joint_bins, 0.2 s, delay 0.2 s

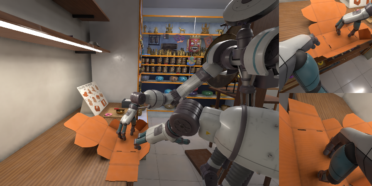R joints 46 24 -47 94 45 -65 -5, 678 18 863, 0 0 -100, 64 77 0, 50, tips 21 23 153, 29 93 154, 6 93 154. L joints 17 63 -17 118 81 -61 30, 500 273 971, -32 -49 -81, -94 23 24, 119, tips 22 44 130, 30 -160 130, 6 -160 132. Torso joints 555. Base. Camera 601 792 1316, 1 -98 -22, -100 -2 3

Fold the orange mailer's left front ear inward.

128 128 128 128 128 128 128 108 128 128 129 129 129 128 128 128 128 128 125 128 132 125 123 178 255 128 128 128 128 128 128 128 128 128 128 128 128 128
